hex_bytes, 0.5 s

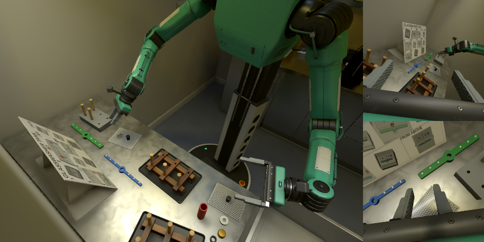R -304 685 727, -56 78 -30, -46 1 89, 36. L 224 531 327, -95 11 30, 26 -29 92, 110. Base. Camera 848, 5 68 73, 100 -7 0

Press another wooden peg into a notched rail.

9C8D8C96E60E803A57ABA801803803800800800000800800800
